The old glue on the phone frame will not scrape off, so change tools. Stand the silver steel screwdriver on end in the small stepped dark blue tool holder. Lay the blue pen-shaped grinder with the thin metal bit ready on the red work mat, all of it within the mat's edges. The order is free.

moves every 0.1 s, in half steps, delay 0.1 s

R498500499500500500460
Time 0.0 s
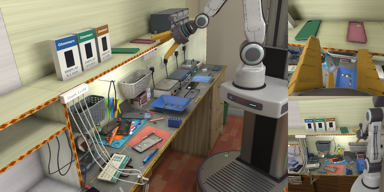C523 R515572577416548526519482597101e610495548

R498500490500498498460
R497498478501494494460
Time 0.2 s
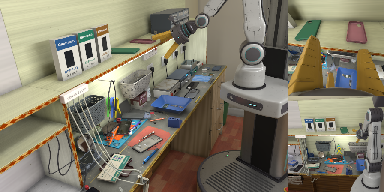C523 R515572577416549525519482597101e610495548

R494496460503486485500
R491494438503478479460
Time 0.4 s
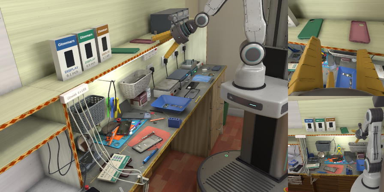C523 R514572574417551523515481597094e611495547

R487492415504472472460
R485492395504464466460
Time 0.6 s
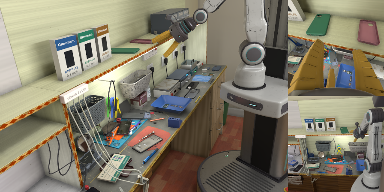C523 R514571567421559516504479598079e613494546

R484488384507460461460
R485488380509456461460
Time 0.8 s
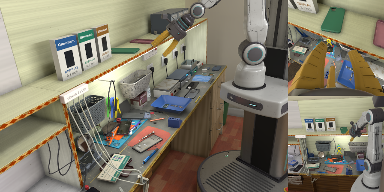C523 R512570555428569507488477597062e613494546

R487488378509456463467
R487490378509456463500
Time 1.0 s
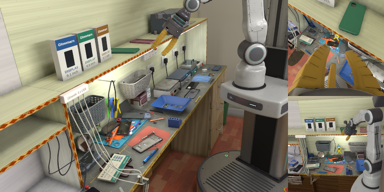C523 R511568543438579499468477592045e611495545

R487490388510460467500
R489492404510468473500
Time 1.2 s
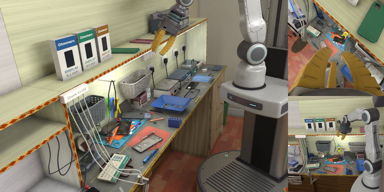C523 R509567531450586493451478585028e605495543

R492494426507476480500
R494498450505484486500
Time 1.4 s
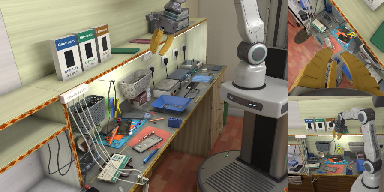C523 R508566522460591492440481578026e598497541

R497500470502490493500
hold
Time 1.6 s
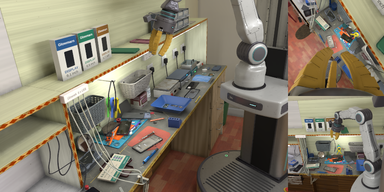C523 R508565517464593491436482574026e594498539

hold
hold
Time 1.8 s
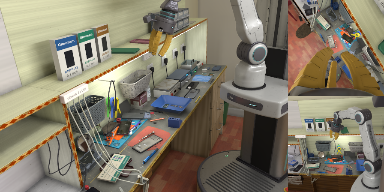C523 R508565517464593491435482573026e593499538

hold
hold
R500506500e500508500
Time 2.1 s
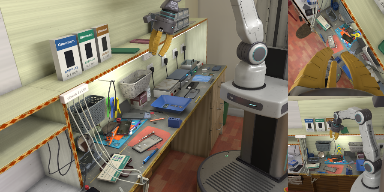C523 R508565516464593491435482574026e593499538

R500516500e500516500
R500524500e500524500
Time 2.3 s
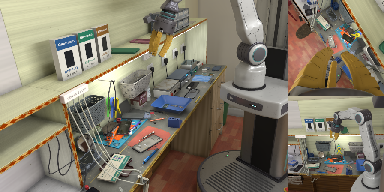C523 R508567516464593491435482574026e593499538

R498528500e500530500
R498534500e500536500
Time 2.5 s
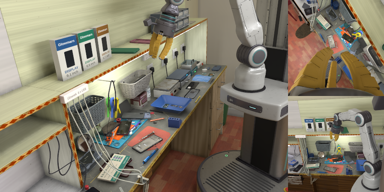C523 R508570516464593491435482574026e593502538

R498542500e500540500
R500548500e500542500
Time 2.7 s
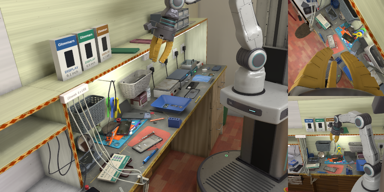C523 R508574516464593491435482574026e593506538

R500552500e498542500
R498546500e500540500
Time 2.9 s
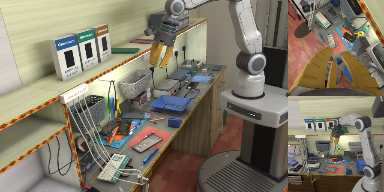C523 R508579516464593491435482574026e593510538

R498540500e500540500
R498540500e500540500
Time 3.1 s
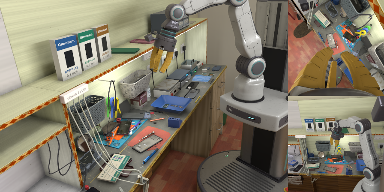C523 R508584516464593491435482574026e593515538

R500538500e500540500
R500540500e500540500
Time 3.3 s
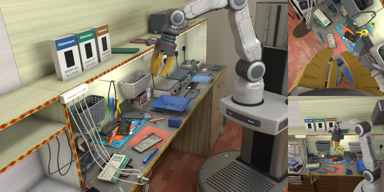C523 R508589516464593491435482574026e593519538

R500540500e500540500
R498540500e500540500
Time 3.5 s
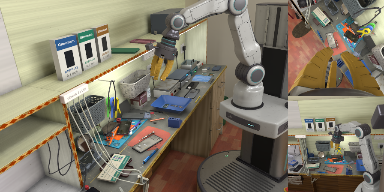C523 R508593516464593491435482574026e593524538

R498540500e500540500
R500540500e500540500
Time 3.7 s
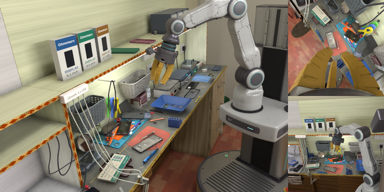C523 R508598516464593491435482574026e593528538

R500538500e500540500
R500540500e500540500
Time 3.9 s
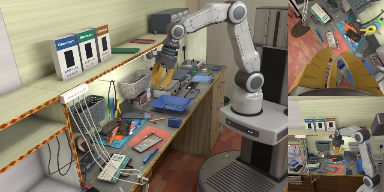C523 R508602516464593491435482574026e593533538

R498542500e500540500
R498540500e500540500
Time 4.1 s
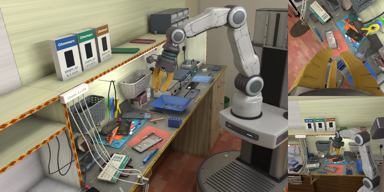C523 R508607516464593491435482574026e593537538

R500538502e500540500
R500540502e500540500
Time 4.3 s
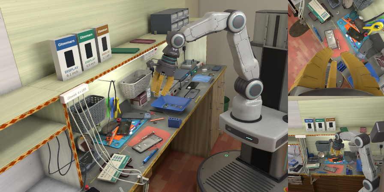C523 R508611516464593491435482574026e593542538

R500540500e500540500
R498538500e500540500
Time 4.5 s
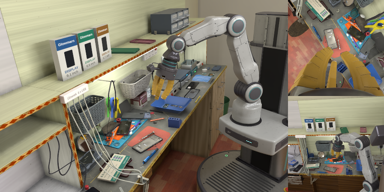C523 R508616516464593491435482574026e593546538

R498540500e500540500
R500540500e500540500
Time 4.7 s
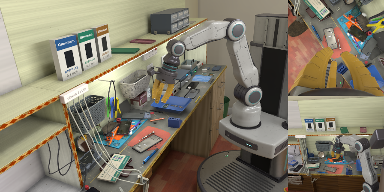C523 R508620516464593491435482574026e593551538

R500540500e500540500
R500540500e500540500
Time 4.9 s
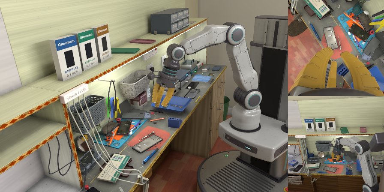C523 R508625516464593491435482574026e593555538

R498540500e500540500
R498540500e500540500
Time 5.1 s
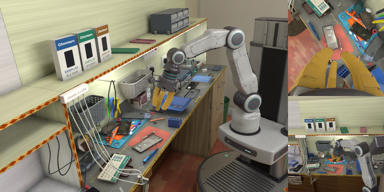C523 R508629516464593491435482574026e593560538

R500538500e500540500
R500540500e500540500
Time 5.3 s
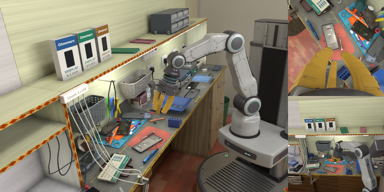C523 R508634516464593491435482574026e593564538

R500542500e500540500
R498540500e500540500
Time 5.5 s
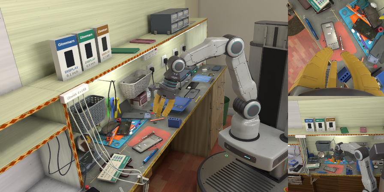C523 R508638516464593491435482574026e593569538

R498538500e500540500
R500540500e500540500
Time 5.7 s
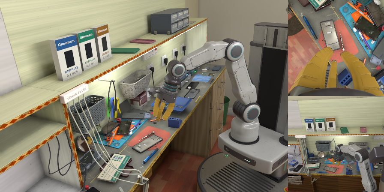C523 R508642516464593491435482574026e593573538

R500538500e502540500
R500530500e502540501
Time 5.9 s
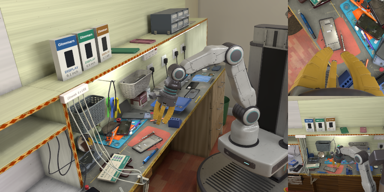C523 R508647516464593491435482574026e593578538

R500522500e502534501
R500516500e500522500
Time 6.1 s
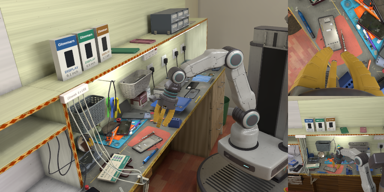C523 R508650516464593491435482574026e593582538

R498510500
hold
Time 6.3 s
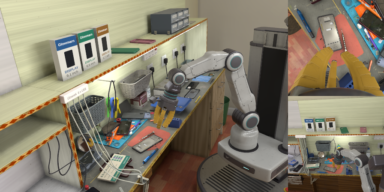C523 R508651516464593491435482574026e593585538

hold
hold
R500504500501500496500
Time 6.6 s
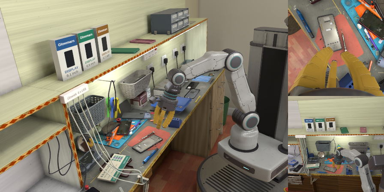C523 R508651516464593491435482574026e593585538

R500508500502500493500
R498512499503500487500
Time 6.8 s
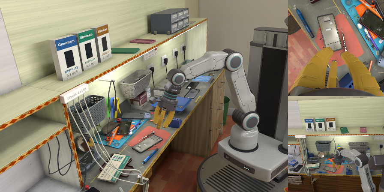C523 R508652516465593491435483574026e592585538

R496514499504500483500
R495518497506500476500
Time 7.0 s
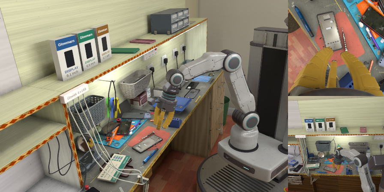C523 R508653516470595492434485573026e590586537

R495522497507500471500
R495526497508500473500
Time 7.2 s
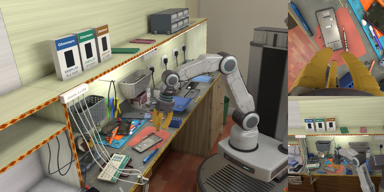C523 R507655516478597494433489573026e585588536

R496526499506500476500
R498528499504500483500
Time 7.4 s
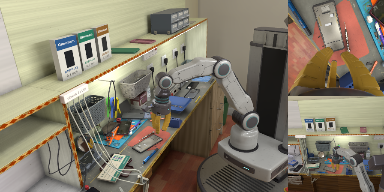C523 R507657516489599497432494573026e578592534

R498530500503500487500
R496522507502500491500
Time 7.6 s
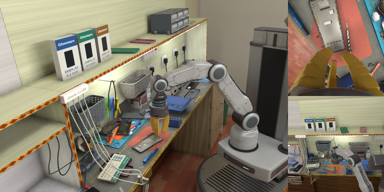C523 R506660515496600499431498573026e573595533

R491514513
R487506515
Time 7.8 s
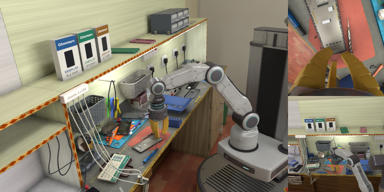C523 R506663516500600500431500573026e570597532

R486502518
R484502520
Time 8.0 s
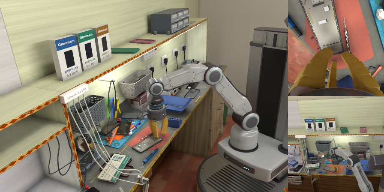C523 R505664518500600500431500573026e569598533

R484500520
R486500518
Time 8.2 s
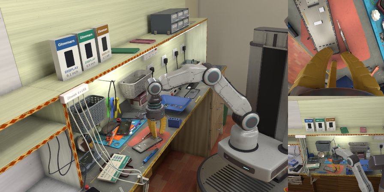C523 R503664520500600500431500573026e568599534

R487500515
R492492510
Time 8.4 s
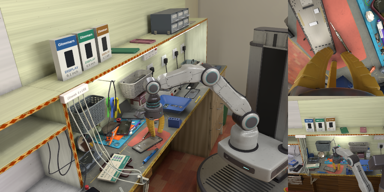C523 R502664522500600500431500573026e567599535

R497484505
R499476502500492500500
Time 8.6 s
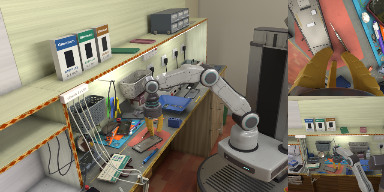C523 R501663523500600500431500573026e566600535

R495474505500482502500
R494484510500474502500
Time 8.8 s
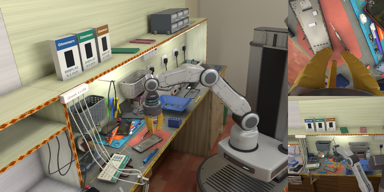C523 R500660523500600500430500571026e566600535

R492494510500470502500
R490498511501466504500
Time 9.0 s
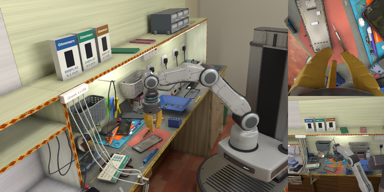C523 R500658524499600500423499564026e566600536

R489498513501464504500
R491498513501466504500
